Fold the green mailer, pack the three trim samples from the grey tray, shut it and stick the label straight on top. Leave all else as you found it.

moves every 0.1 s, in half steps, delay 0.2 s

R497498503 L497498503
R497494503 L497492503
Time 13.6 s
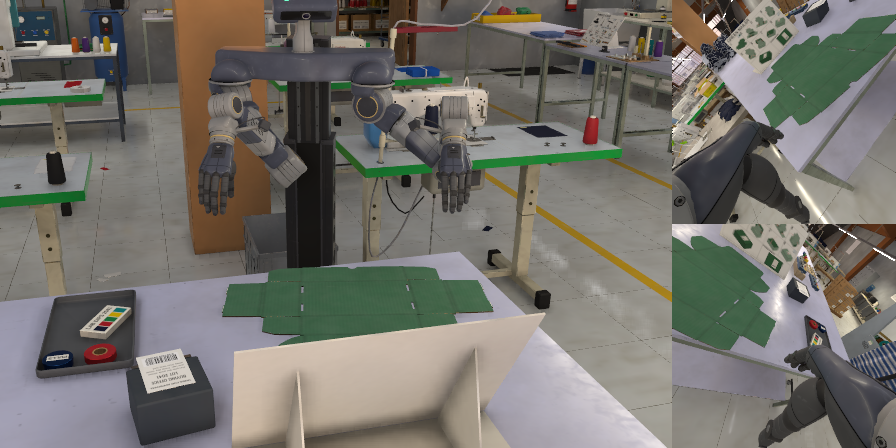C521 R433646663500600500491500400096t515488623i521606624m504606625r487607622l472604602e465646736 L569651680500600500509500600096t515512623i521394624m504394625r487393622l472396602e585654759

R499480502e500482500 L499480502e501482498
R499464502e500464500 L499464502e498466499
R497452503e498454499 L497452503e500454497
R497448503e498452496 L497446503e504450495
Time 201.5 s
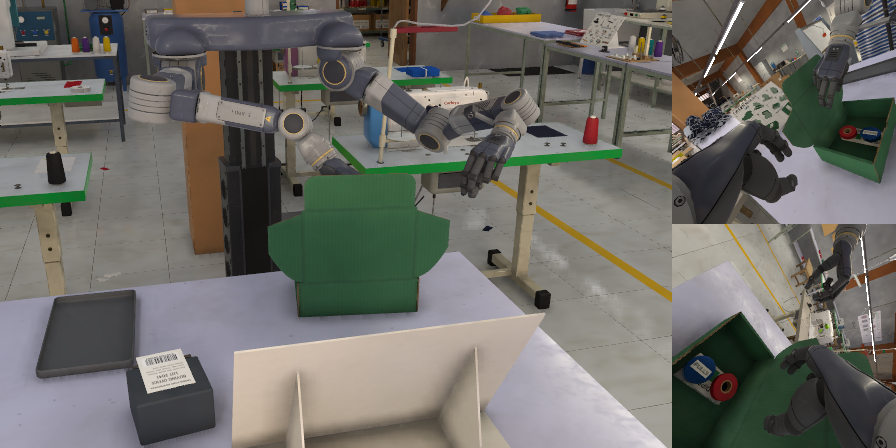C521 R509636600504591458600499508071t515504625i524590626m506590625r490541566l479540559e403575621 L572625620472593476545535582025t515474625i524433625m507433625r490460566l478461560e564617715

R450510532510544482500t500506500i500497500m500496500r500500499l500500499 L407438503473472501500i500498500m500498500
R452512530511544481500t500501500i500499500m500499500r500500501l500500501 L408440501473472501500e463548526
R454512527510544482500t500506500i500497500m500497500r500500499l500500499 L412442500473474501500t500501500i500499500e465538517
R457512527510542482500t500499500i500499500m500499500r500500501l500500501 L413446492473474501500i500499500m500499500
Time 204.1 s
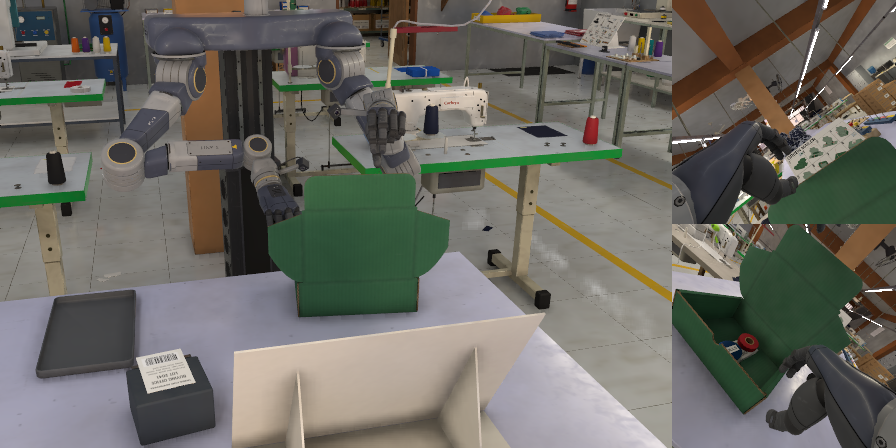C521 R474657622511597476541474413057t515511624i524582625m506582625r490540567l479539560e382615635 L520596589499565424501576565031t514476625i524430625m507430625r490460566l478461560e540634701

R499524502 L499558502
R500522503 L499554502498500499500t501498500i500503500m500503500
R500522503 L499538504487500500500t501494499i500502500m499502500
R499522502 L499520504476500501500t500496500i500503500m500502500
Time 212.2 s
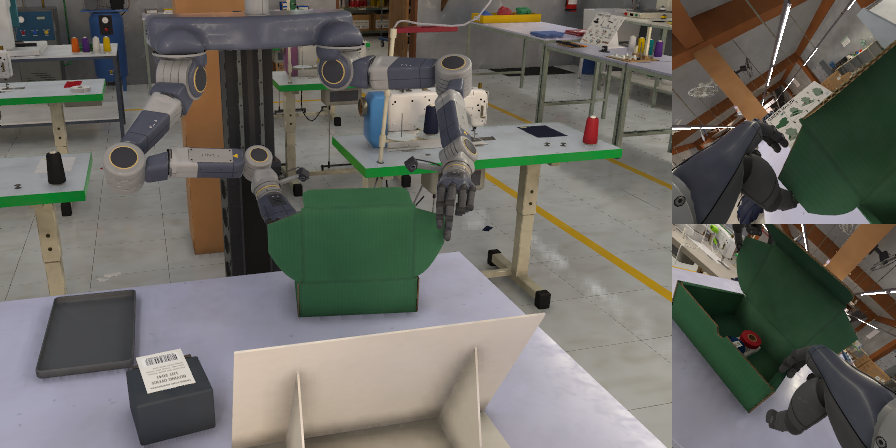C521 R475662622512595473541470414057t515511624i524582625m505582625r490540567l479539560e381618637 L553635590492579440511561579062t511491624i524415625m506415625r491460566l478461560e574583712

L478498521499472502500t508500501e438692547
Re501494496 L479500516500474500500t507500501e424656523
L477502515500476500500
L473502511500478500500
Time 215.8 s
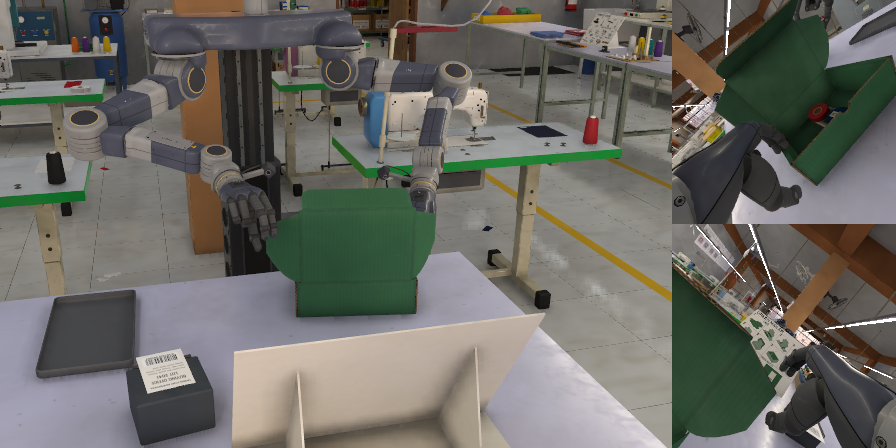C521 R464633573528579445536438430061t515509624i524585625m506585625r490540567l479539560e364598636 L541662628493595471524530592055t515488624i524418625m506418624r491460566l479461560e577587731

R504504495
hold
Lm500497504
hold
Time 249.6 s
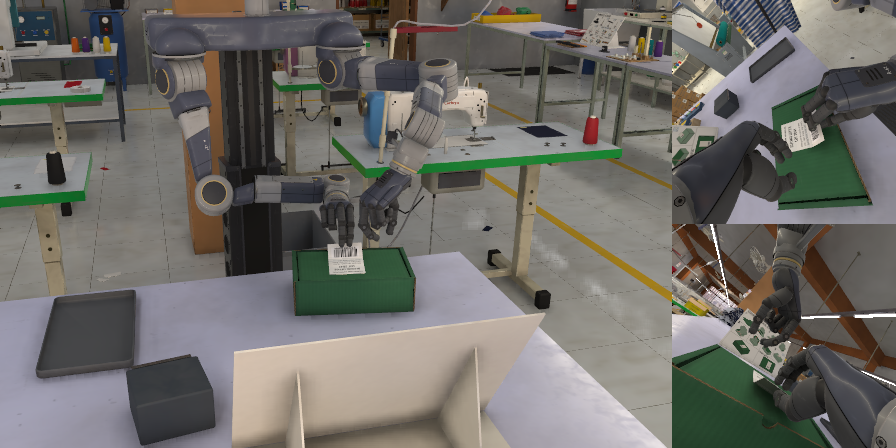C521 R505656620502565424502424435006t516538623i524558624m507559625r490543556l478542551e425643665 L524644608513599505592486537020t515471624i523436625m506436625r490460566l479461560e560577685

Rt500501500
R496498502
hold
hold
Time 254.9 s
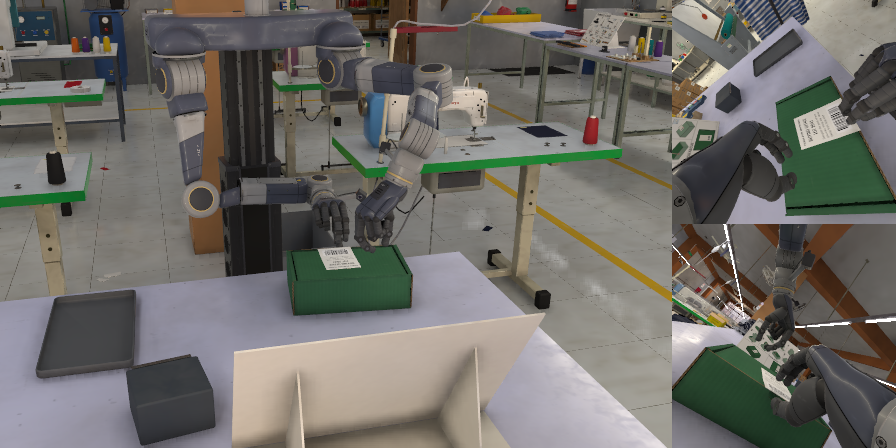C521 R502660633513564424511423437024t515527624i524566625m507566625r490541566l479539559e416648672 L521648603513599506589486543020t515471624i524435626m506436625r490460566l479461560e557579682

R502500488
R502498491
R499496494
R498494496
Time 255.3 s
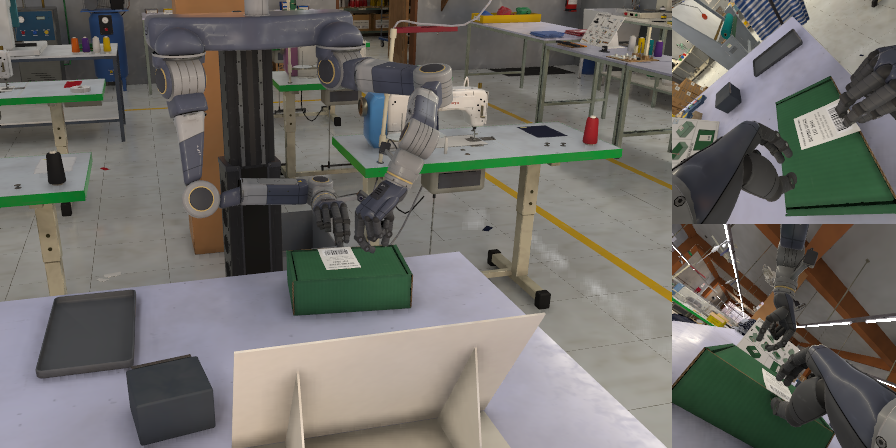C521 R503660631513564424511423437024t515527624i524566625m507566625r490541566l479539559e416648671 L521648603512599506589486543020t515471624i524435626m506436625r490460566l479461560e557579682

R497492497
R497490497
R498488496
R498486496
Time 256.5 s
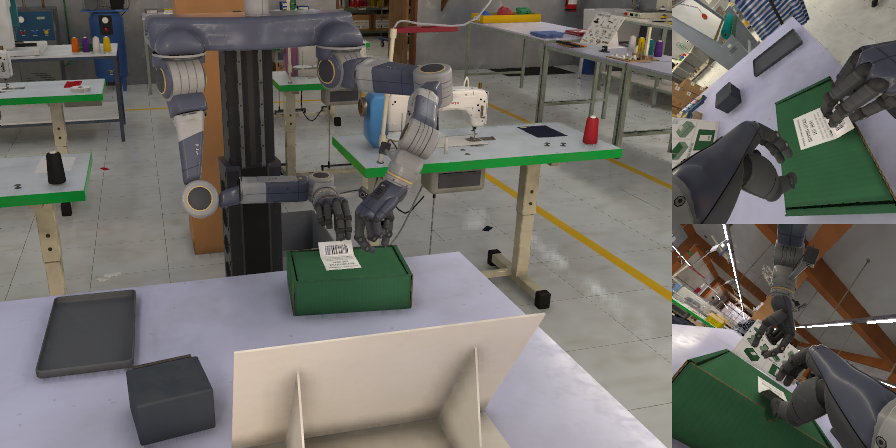C521 R504656627513564424511423437024t515527624i524566625m507566625r490541566l479539559e416647669 L521648603512599506589486543020t515471624i524435626m506436625r490460566l479461560e557579682

R489500501t501504499m500498499 L503518534
R489502501t500503500i500497500m500496500 L505524541
R489504501i500499500m500499500 L504522542
R490504502t500505499i500497499m500497499r500500499l500500499 L504522542
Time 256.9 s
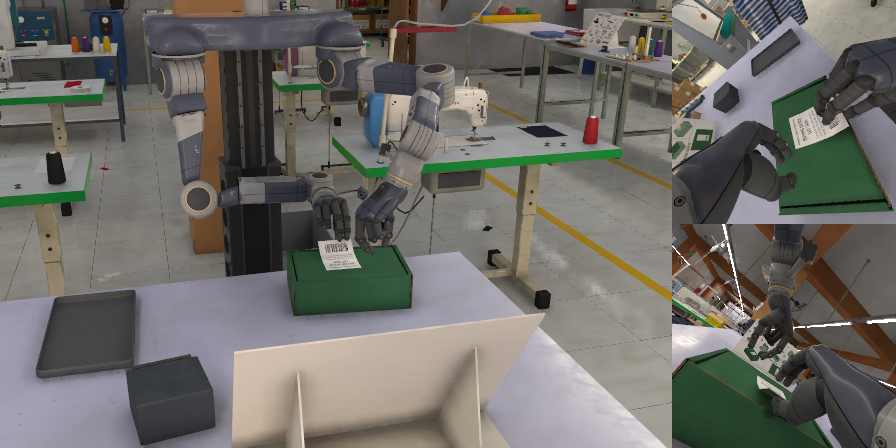C521 R502656626513564424511423437019t515530624i524564625m507564625r490541566l479539559e414648670 L522652609513599506589486543020t515471624i524435626m506436625r490460566l479461560e561581686

R490502502t500504500i500495500m500495500r500500501l500500501 L503522537
L501520524e508504512
R496500502t500502501i500496501m500496501l500500501 L498516509
R497500500t500503500i500495500m500495500 L497514500
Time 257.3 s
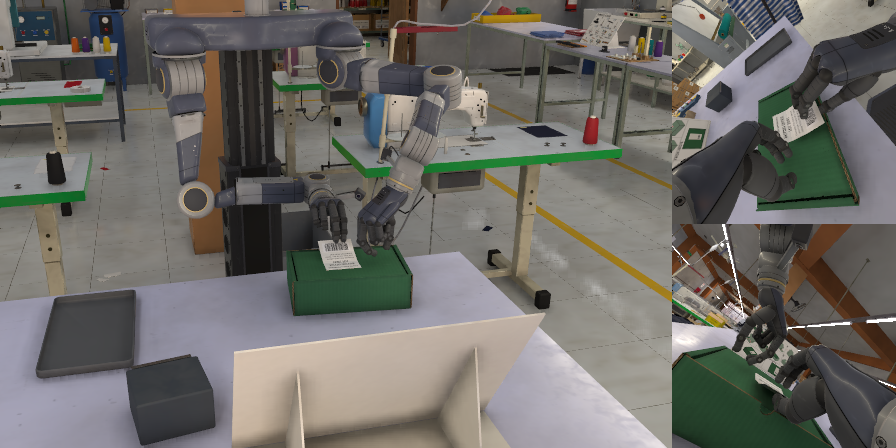C521 R501657627513564424511423437011t515534624i524560625m507560625r490541566l479539560e413648671 L523656616513599506589486543020t515471624i524435626m506436625r490460566l479461560e565582691

Rt500504500i500494500m500495500 L497514500
Rt500505500i500493500m500494500 L499508502
Li499500500
Rt500505500 Li500499500
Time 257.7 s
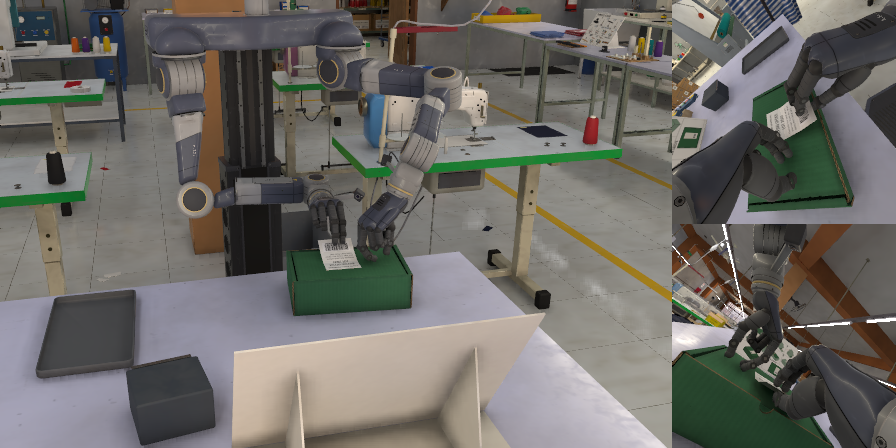C521 R501657626513564424511423437002t515537624i524554626m507554626r490541566l478539560e413648671 L523659616512599506589487543020t515471624i524436625m506436625r490460566l479461560e564583691

Rt500503499i499497499m499498499
R498496499t500507497i499495498m499496497r500500498l501500498
R498492499t501510495i498493497m499494496r500500497l501500497
R498488499t501512496m500494497r500500497
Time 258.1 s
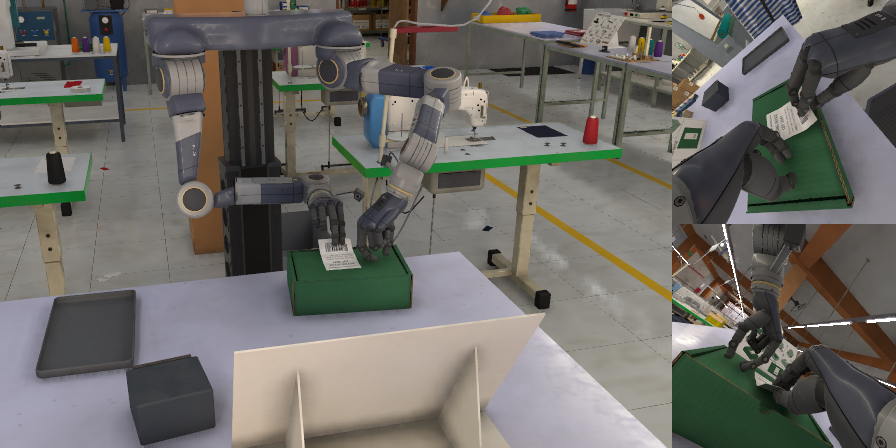C521 R501657626513564424511423437000t515539625i524551626m506552626r490541566l479539560e413648671 L523659616512599506589487543020t515471624i524436625m506436625r490460566l479461560e564584691

R497488500r500500497l501500497
Rr500500497
Rr500500497l501500498
Rr500500497l500500498
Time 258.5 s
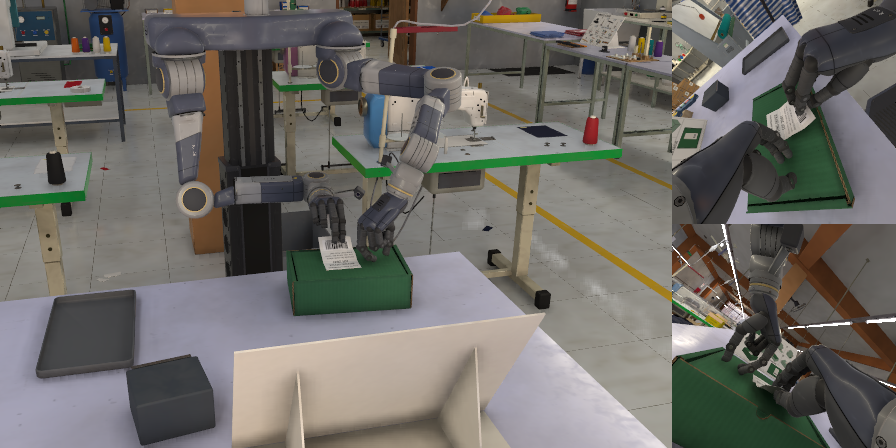C521 R501655626513564424511423437000t515540624i524551626m507551625r490541562l479539556e413648671 L523659616512599506590487543020t515471624i524436625m506436625r490460566l479461560e565584691

Li500499501
R499496502r500501497l500500498
R500488497
R499478492
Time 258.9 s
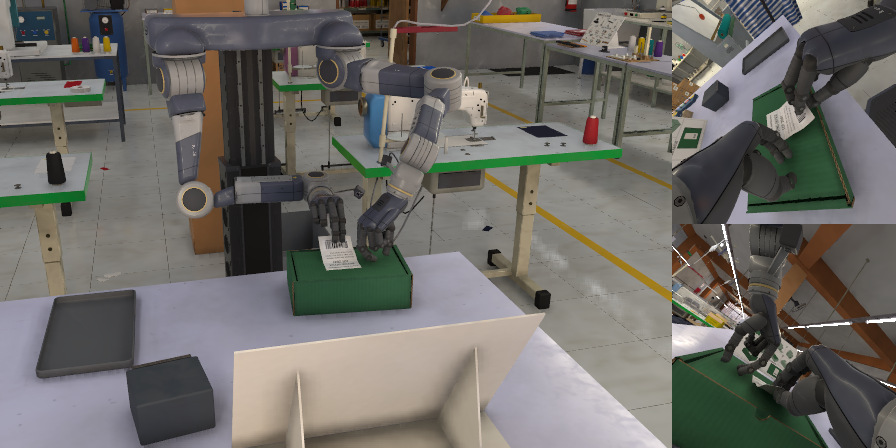C521 R501655626513564424511423437000t515540624i524551626m507551625r490540559l479539554e413648671 L523659616512599506589487543020t515471624i524436625m506436625r490460566l479461560e565584691

R500470487r499501498l500501499
R500468487
R499474492
R499480494r500501499l500501499
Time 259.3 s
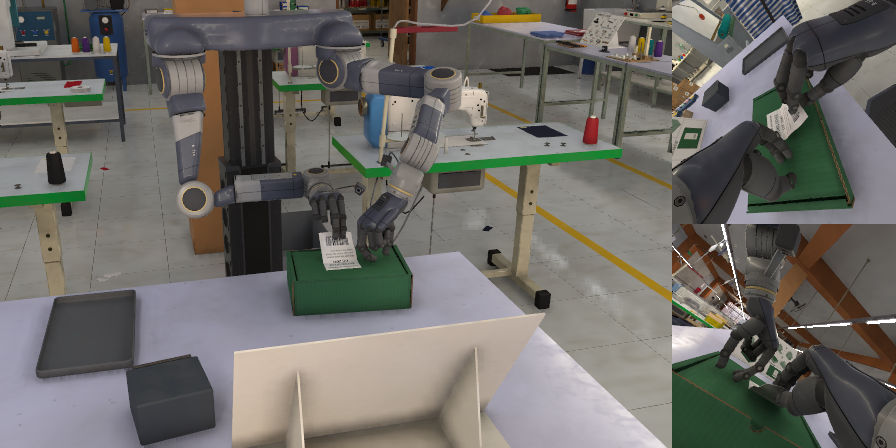C521 R501651623513564424511423437000t515540624i524551626m507551625r490542557l479540552e414647669 L523659616512599506590487543020t515471624i524437625m506436625r490460566l479461560e565584691

R498482496
R497482497 Li500497500
hold
hold
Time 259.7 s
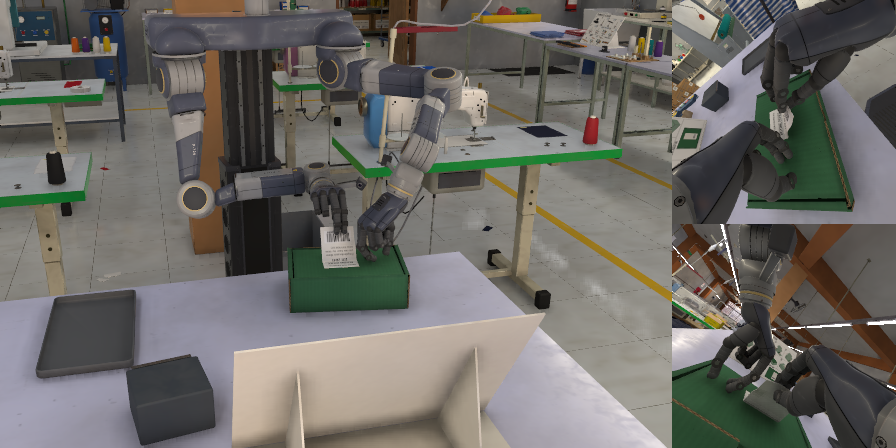C521 R502647622513564424511423437000t515540624i524551626m507551625r490542556l478541551e414647668 L523659616512599506590487542020t515471624i524437625m506436625r490460566l479461560e565584691

R498500499 L500504500
Li500498501
hold
Li500497501m500499501
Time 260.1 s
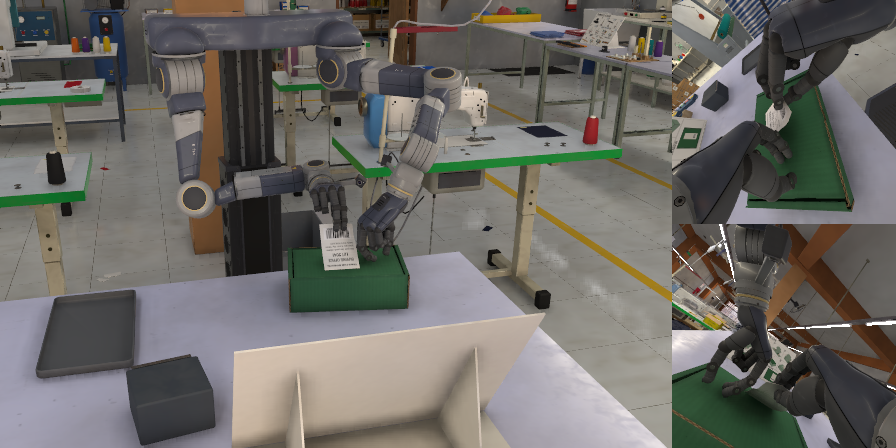C521 R502646622513564424511423437000t515540624i524551626m507551625r490543556l478541551e414647668 L523659616512599506590487542020t515471624i524436625m506436625r490460566l479461560e564584691

R502488491500504500500 L500496500i500497501
R506468474500512500500 L501482498
R508462465500514500500e541474464 L505456494500502500500
R506470471500512500500 L510426488500510500500i500501500
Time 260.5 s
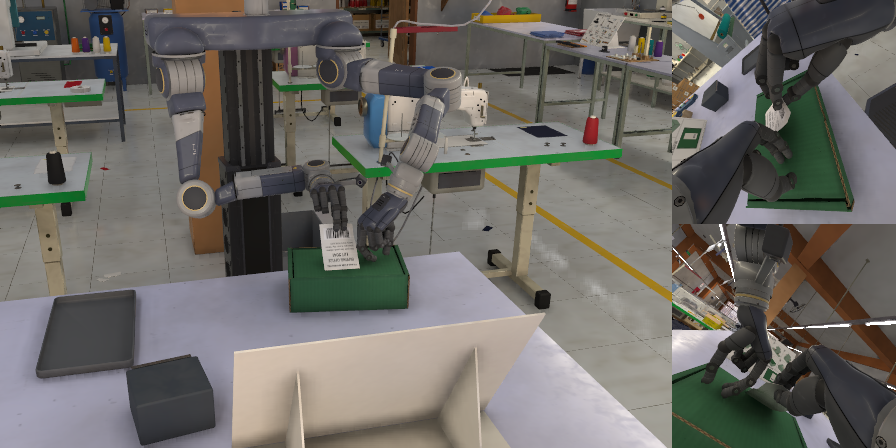C521 R502645620511564424509423437000t515540624i524551625m507551625r490543556l478541551e417645665 L523659616512599506589486543021t515471624i524434626m506435626r490460566l479461560e565583691

R502488486500510500500 L509430486498512499500i500502500e493468486
R499508502 L502464494
R495520512 L497490500
R495524522
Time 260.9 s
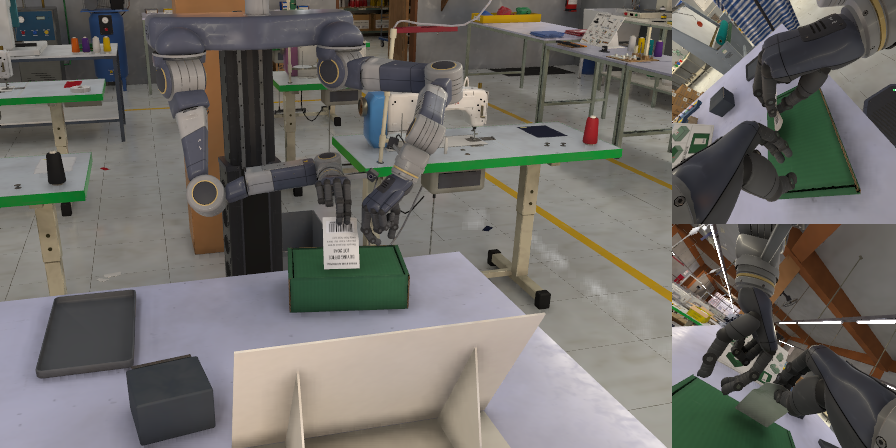C521 R503640614505564423504423436000t515540624i524551626m507551625r490543556l478541551e422642662 L526646613513599504592486537021t515471624i524435626m506435626r490460566l479461560e564577690

R497528526
R498530527 L499500502
R498530524
R496532520t501509496i499495498m499497498r500501500l500501500
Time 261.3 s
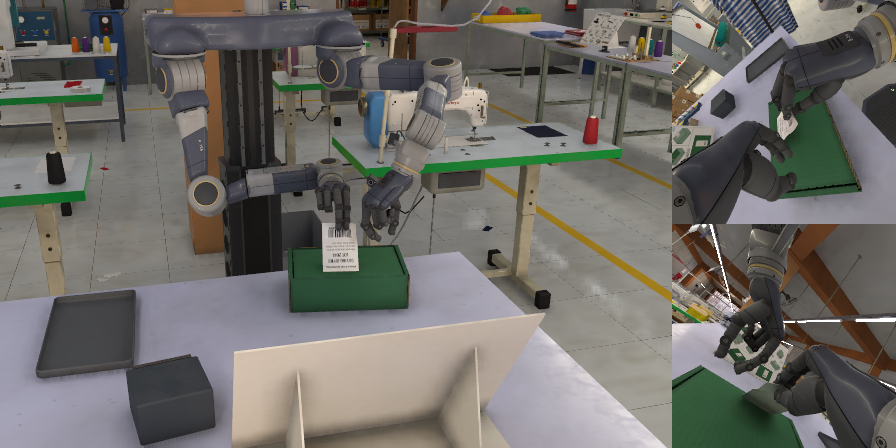C521 R503646619505564423504423436000t515540624i524551626m507551625r490543556l478541551e422643665 L525646613513599505592486537020t515471624i524436626m506435626r490460566l479461560e564577690

R494530516
R495526512
R498522509t501505498i499498499m500498499
R499518507t500500501i500501500m501500500r500499500l500499500
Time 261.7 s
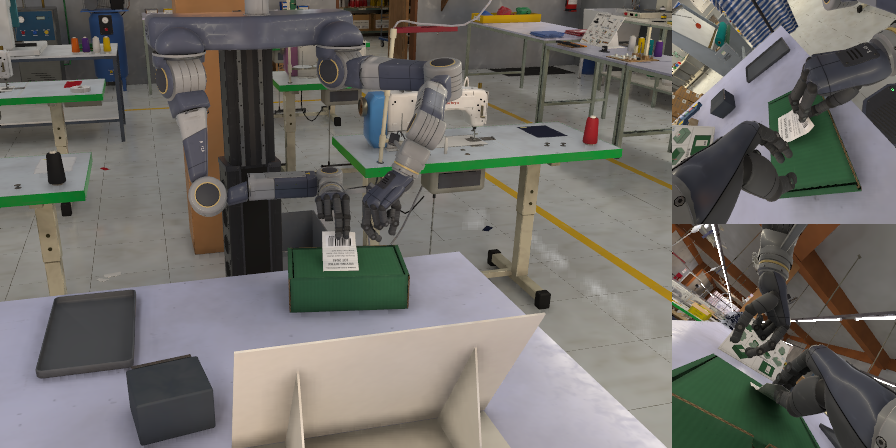C521 R503653623505564423504423436000t515540624i524550625m506551625r490543556l478542551e421645667 L526646613513599505592486537020t515471624i524436626m506435626r490460566l479461560e564577690

R498512506t500498500i500503500m500503500
R497502503t500497500i500504500m500504500
Rt500495500i500506500m500506500
Rt500493500i500507500m500507500r500499502l501498502
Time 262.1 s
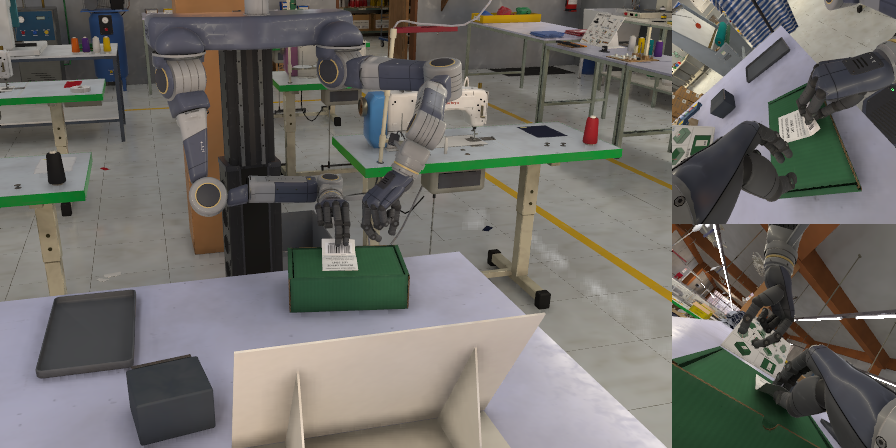C521 R503656624505564423504423436000t515538624i524552625m506553625r490542556l478541551e421645668 L526646613513599505592486537020t515471624i524436626m506435626r490460566l479461560e564577690

Rt500493500r500498506l501498505
Rr500499505l501499504
Rt500493500i500505500m500504500
Rr500500502l501500502
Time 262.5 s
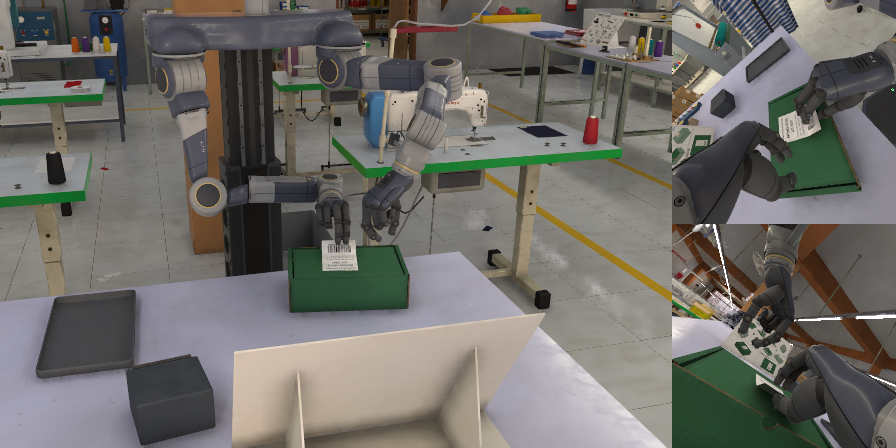C521 R503656624505564423504423436014t515531624i524559625m506560625r490540560l478539554e421645668 L526646613513599505592486537020t515471624i524436626m506435626r490460566l479461560e564577690

Rt501491500i500506500m500506500r500500502l500500502
R497496503r500500502l500500502
Rr500500502l500500502
Rt500497500r500500502
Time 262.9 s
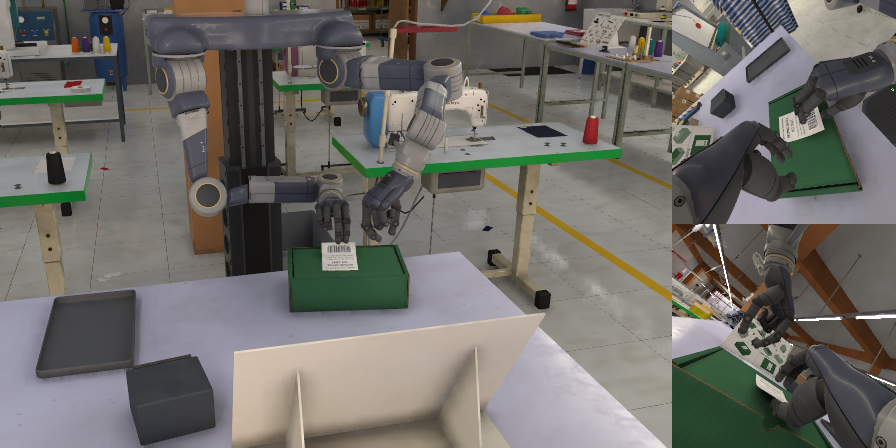C521 R503656624505564423504423436028t515523624i524566625m506566625r490541563l478539557e421645668 L526646613513599505592486537020t515471624i524436626m506435626r490460566l479461560e564577690

Rt500498500r500500502l501500502
Rt500499500
Rt500500501
Rt499501501
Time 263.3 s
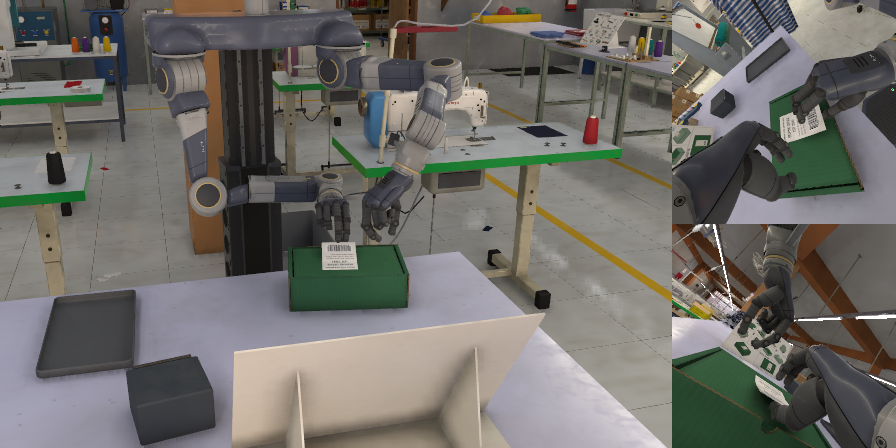C521 R503656624505564423504423436030t516521624i524567625m506567625r490541565l479539559e421645668 L526646613513599505592486537020t515471624i524436626m506435626r490460566l479461560e564577690

hold
Rt499501500 L494500501
Rt500501500 L477510496
Rt500502500 L460518492
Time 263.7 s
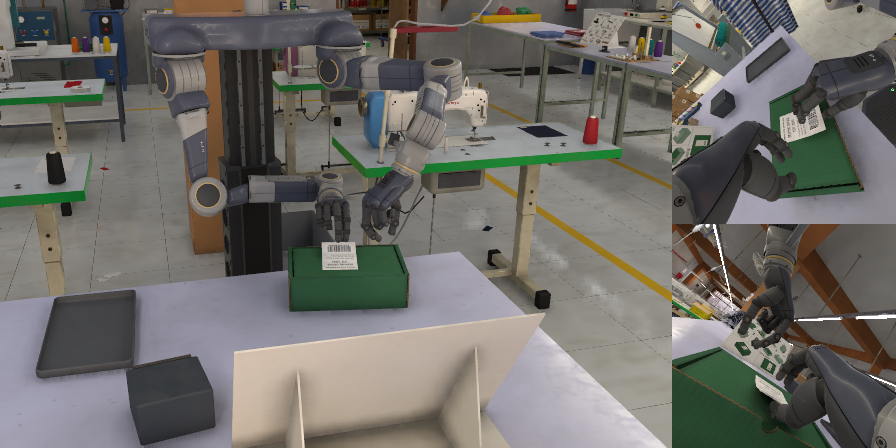C521 R503656624505564423504423436029t515523625i524567625m506567625r490541566l479539560e421645668 L526646613513599505592486537020t515471624i524436626m506435626r490460566l479461560e564577690

Rt500503500 L451522490
R497498500t500503500 L448524491e477510471
L449524489e476508472
L451522490e476514472
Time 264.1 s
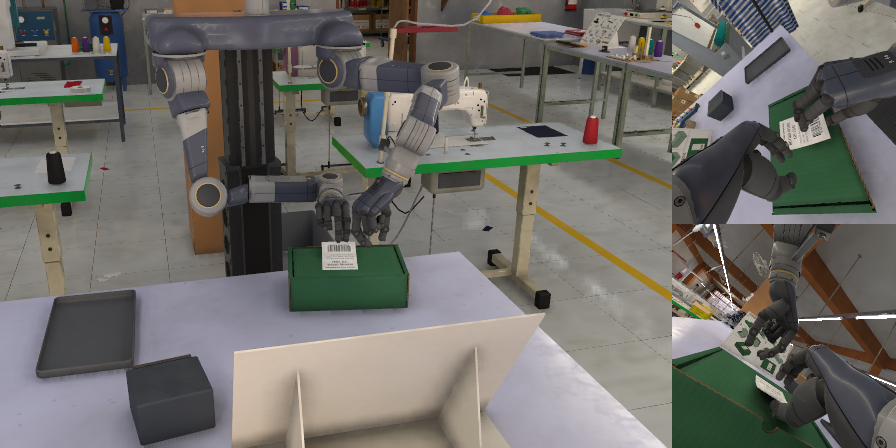C521 R503656624505564423504423436026t515526625i524567625m506567625r490541566l479539560e421645668 L516651611513599505592486537020t515471624i524436626m506435626r490460566l479461560e560580685

L452522492e476516475
L455522491500502500500e475512477
L471518494
L489518501
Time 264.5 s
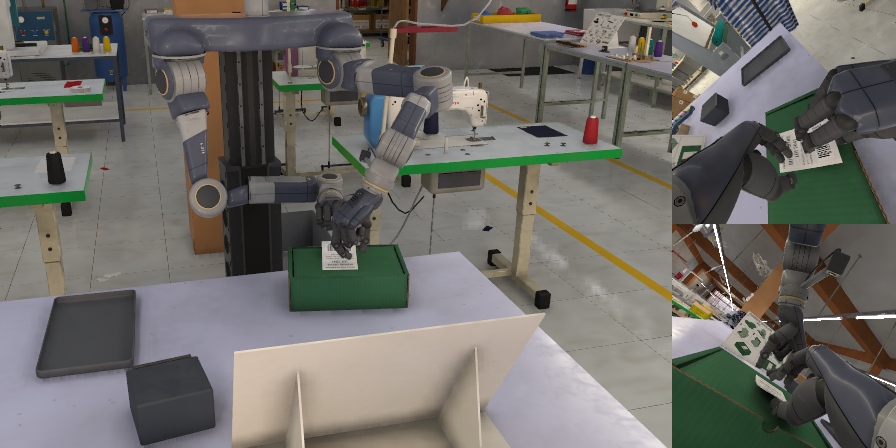C521 R503656624505564423504423436025t515526625i524567625m506567625r490541566l479539560e421645668 L507656608513599505592486537020t515471624i524436626m506435626r490460566l479461560e555582680

L499514502
L500514503
Li500499500
L503512503
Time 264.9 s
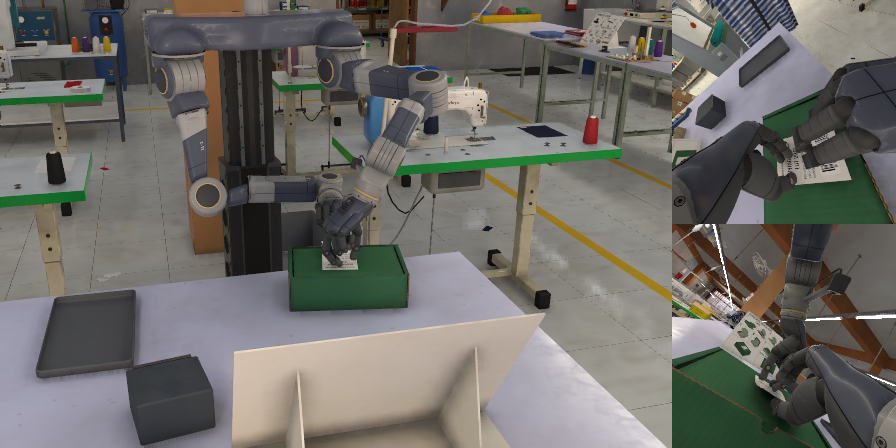C521 R503656624505564423504423436025t515527625i524567625m506567625r490541566l479539560e421645668 L504659608512599504592487537019t515471624i523437625m506436625r490460566l479461560e554584679

hold
Li501497500
R498500509 Li501496501
R497498519i500501500
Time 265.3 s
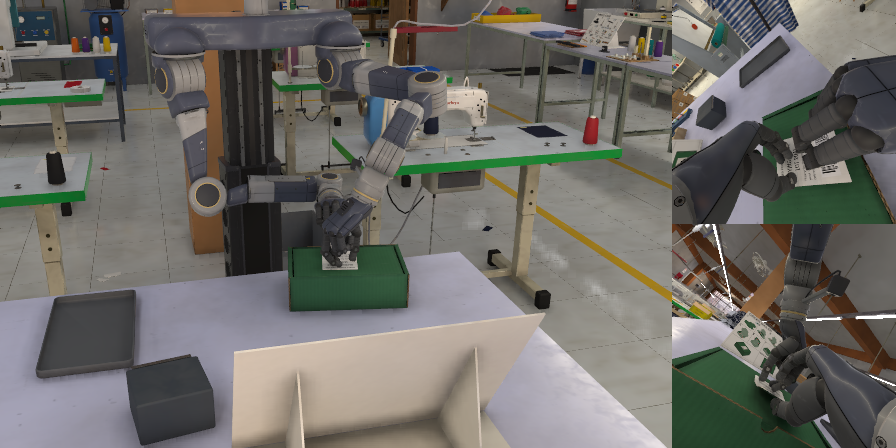C521 R503656624505564423504423436025t515527625i524567625m506567625r490541566l479539560e421645668 L504659608512599504592487536019t515471624i523438625m506437625r490460566l479461560e554584679

R496498523 Li500495501
R494498523
R485494518500496500500 Li501495502m500498501
R476490514500492500500 Li501495502
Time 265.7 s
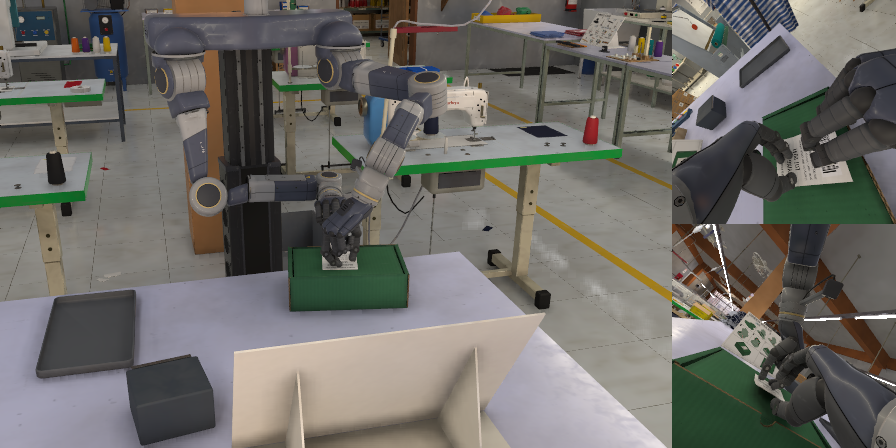C521 R502656627505564423504423436026t515526625i524567625m506567625r490541566l479539560e421646669 L504659608512599504592487536019t515471624i523437624m506436625r490460566l479461560e554584679

R470486508500490500500 Li501494502
R465484505500490500500e448516522 Lm500498501
R453480494500490500500e432520550
R443474487500488500500e422526612
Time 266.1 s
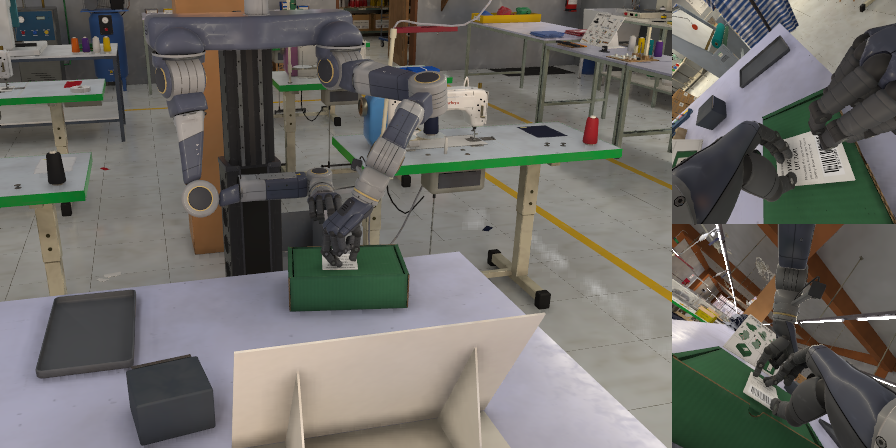C521 R496653630510564424508423436026t515526625i524567625m506567625r490541566l479539560e411649673 L504659608512599504592487536019t515471624i523437625m506436625r490460566l479461560e554584679

R442466485501488498500e437520669 Li501494502m500498502
R443466484498490499500e470500680 Li501493502
R450474485497492500500e487486640
R472486490
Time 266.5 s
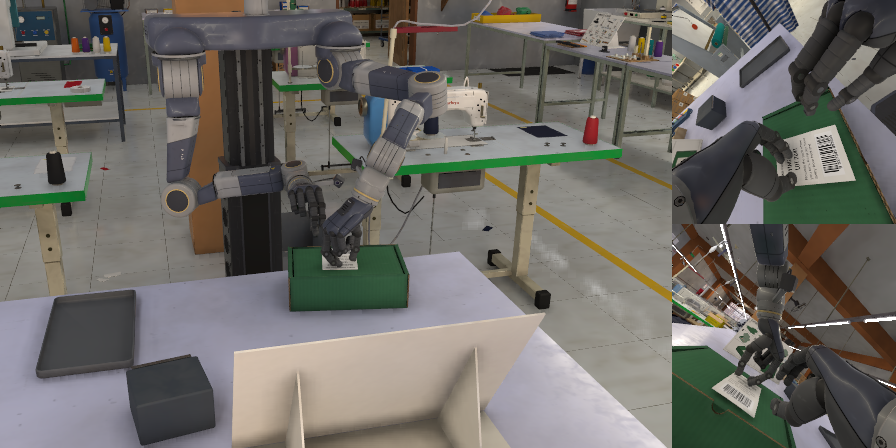C521 R486647628516565426513424436026t515526625i524567625m506567625r490541566l479539560e398652704 L504659608512599504592487536019t515471624i523437625m506436625r490460566l479461560e554584679

Li501493501
R498502499
Li501492502
hold
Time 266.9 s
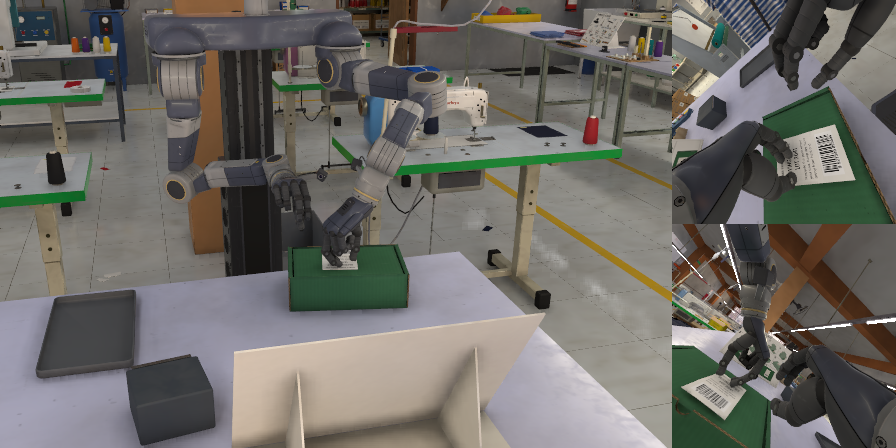C521 R481644626518564426515424437026t515526625i524567625m506567625r490541566l479539560e398651713 L504659608512599504592487536020t515471624i524437625m506436625r490460566l479461560e554584679

Li501492502
R500500500
hold
R501500498
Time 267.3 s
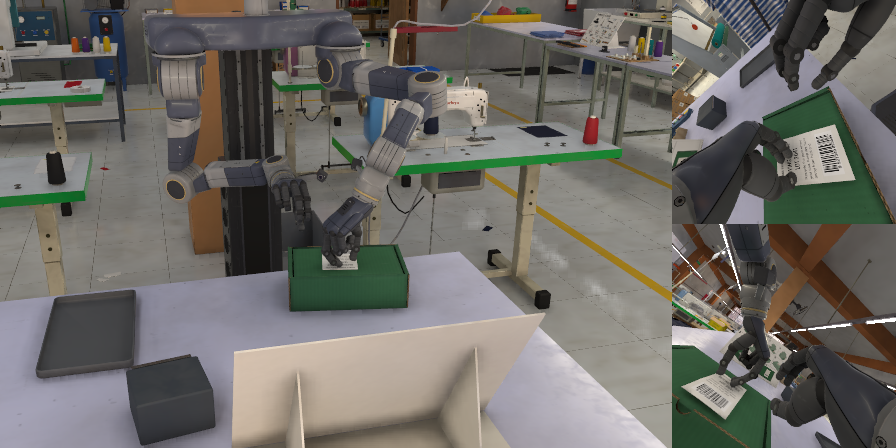C521 R481645626518564426515423437026t515526625i524567625m506567625r490541566l479539560e398651713 L504659608512599504592487536020t515471624i523436626m506436626r490460566l479461560e554584679

Lm501498500
hold
hold
L505500504
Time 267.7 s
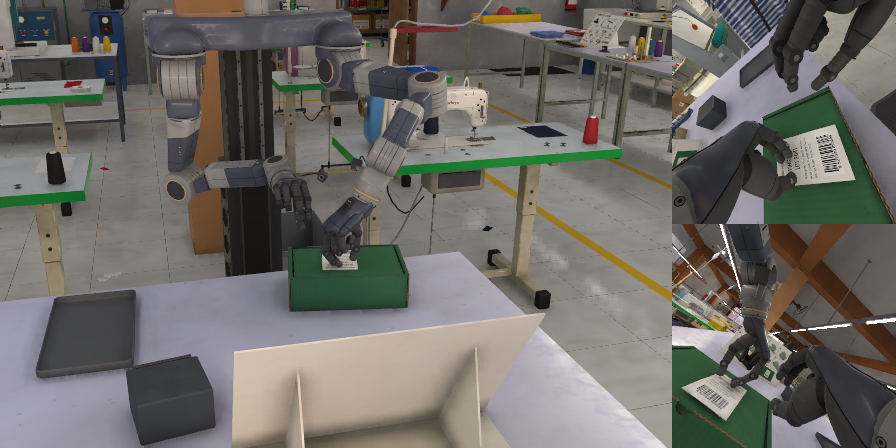C521 R481645626518564425515423437026t515526625i524567625m506567625r490541566l479539560e398651713 L504659608512599504592487536020t515471624i524436625m507435625r490460566l479461560e554584679

L508490509i502492501m500499501
R499500502 L503490537m499501500
L499496561i500501499e536482538
L498508550i499506499e522492524
L499518520i499506499e505506507
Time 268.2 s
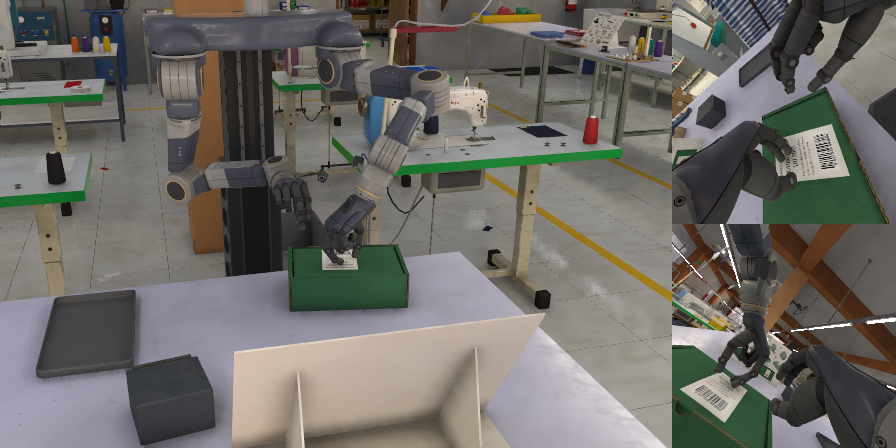C521 R481645625518564426515424437026t515526625i524567625m506567625r490541566l479539560e398651713 L505658612513599505592486536024t515471624i525429626m507434626r490460566l479461560e559582684

L499516502m500501500
L503512500i499502500
L504512501
L504510501
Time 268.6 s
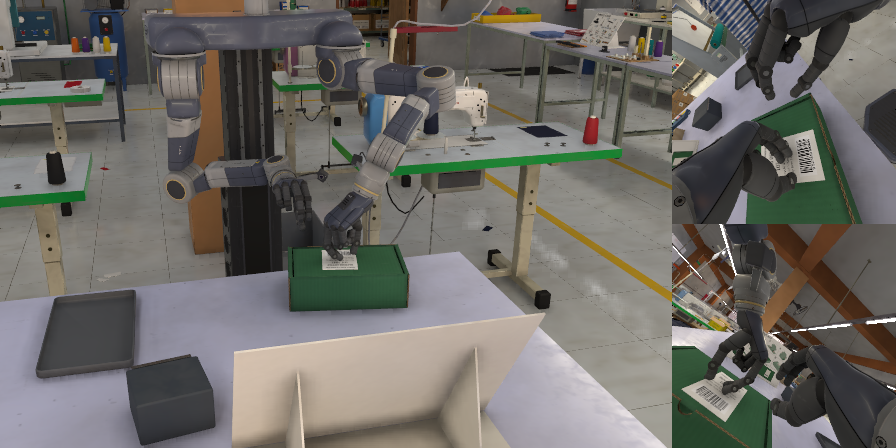C521 R481645626518564425515423437026t515526625i524567625m506567625r490541566l479539560e398651713 L505659617512599504592487537020t515471624i524436625m506437625r490460566l479461560e560582685

L507498501m500498500
L506486508i500499501
L501486537
L496494564e531478538
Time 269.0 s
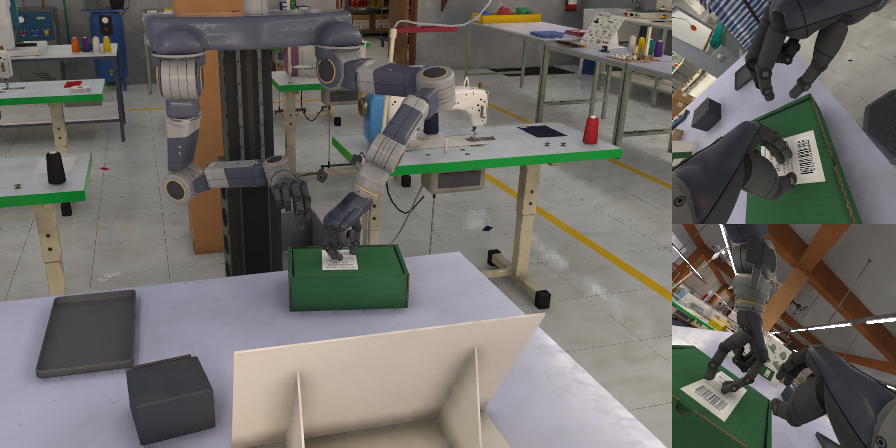C521 R481645626518564426515423437026t515526625i524567625m506567625r490541566l479539560e398651713 L505659617513599505592486536020t515471624i523436625m506436625r490460566l479461560e560582685

L496510551
L498518522
R497500500 L497516503
hold
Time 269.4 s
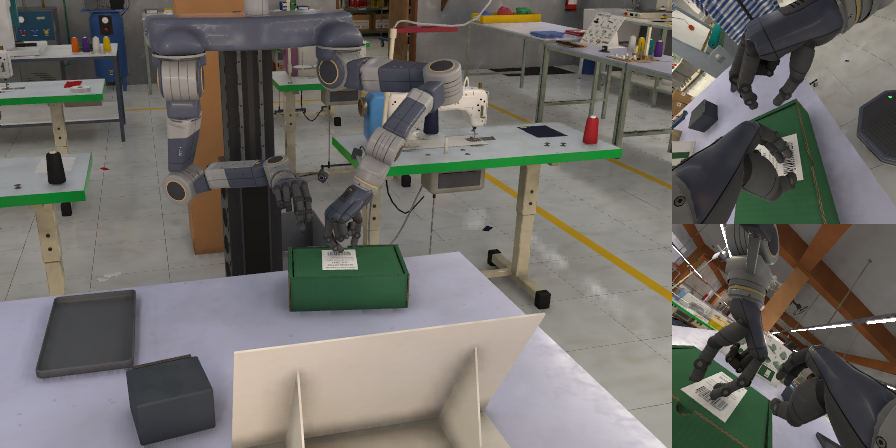C521 R481645626518564425515423437026t515526625i524567625m506567625r490541566l479539560e398651713 L505659627513599504592486537020t515471624i523437625m506435625r490460566l479461560e564580691

L501510498
L503510500i501497500m500500501
Li501496501
Li501495501
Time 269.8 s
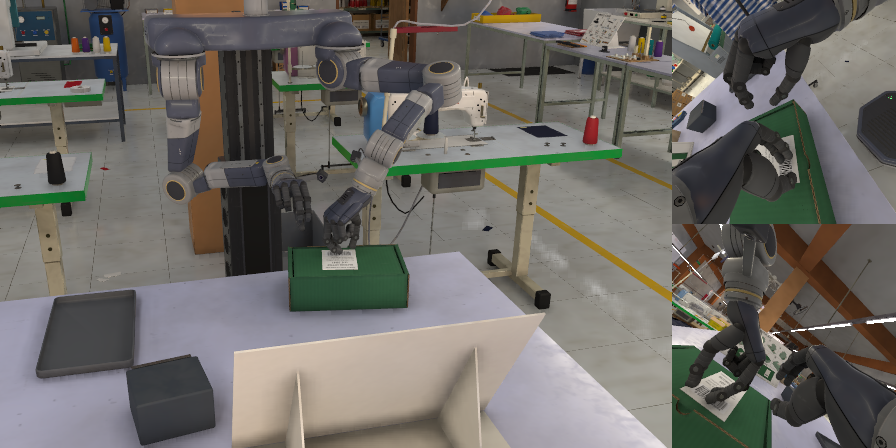C521 R481645626518564426515423437026t515526625i524567625m506567625r490541566l479539560e398651713 L505660626512599505592487536018t515471624i523439625m506436624r490460566l479461560e564580691

Lm500498501
Li500494501
R497498500t500496500i500503500m500504500 L504506501i500494502m501498502
R483492502 L504484501i500493502
R470484501i500503500m500504500 L509462502501498498500t500502500i501491502m501496502
R465478505t500496500i499504500m500504500 L515454504500494500500i500498500m500497500e508470512
R462476508 L525460510500492500500t500504500i500500499m499497499e512468520
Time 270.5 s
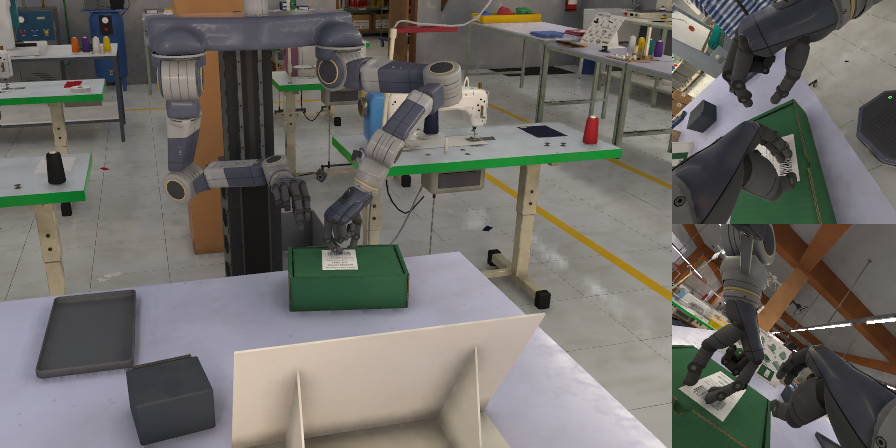C521 R478643625518565426515424437033t515523625i524570625m506571625r490541566l479539560e397650717 L506656626513599505592486537023t515471624i524431626m507434626r490460566l479461560e565578692

R462478505t500494500i500506500m500506500 L535468511500490500500m499498499e514476524
R463480503t500497500i500503500m500503500 L538474511500488500500t500504500i500499499m500498499e515486528
R465478502t500493500i500506500m500506500 L539476509500488500500t500504500i500497500m500497500
R465480502t500497500i500503500m500503500 L541478510500488500500t500504500i500496500m500496500
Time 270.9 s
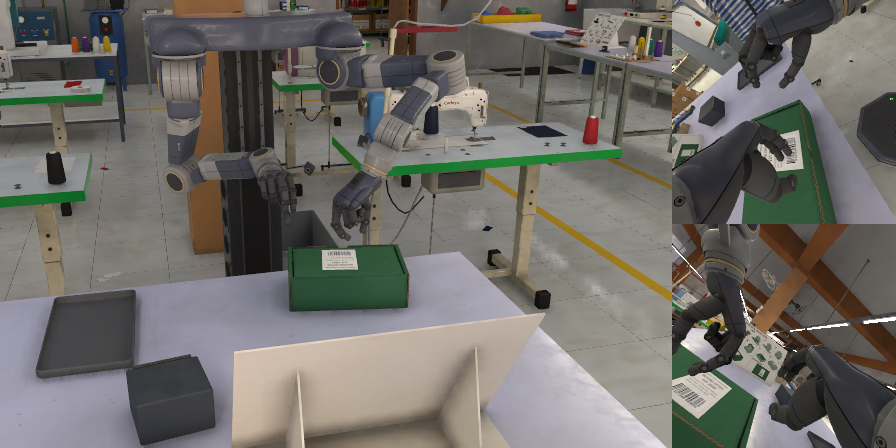C521 R471639626518564426515424437043t515518625i524576625m507576625r490541566l479539560e395646726 L512649628512599506589486543028t515475624i524431625m506431625r490460566l479461560e568573698

R463480503t500493500i500507500m500507500 L541476510500488500500t500504500i500496500m500496500
R465480505 L538474511501490498500t500504500i500497500m500496500
R477486502 L538474511501490498500t500504500i500496500m500496500e508480525
R492496501 L541476510500488500500t500504500m500497500
